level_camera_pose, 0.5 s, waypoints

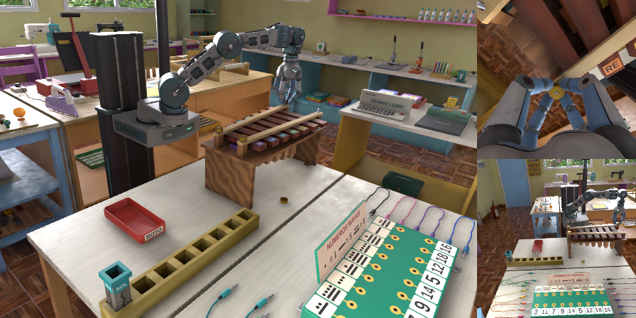R 226 385 1410, 0 100 0, -84 0 54, 23, tips 0 -21 159, 21 0 159, 0 22 159, -22 0 159. Base. Camera 642, 2 44 90, 100 -5 0
R556596603500600500416500554023t500500500i500500500m500500500r500500500 B500500500

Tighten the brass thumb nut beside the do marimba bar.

R556596603500600500512500599006t500514491i478500486m500477487r522500487
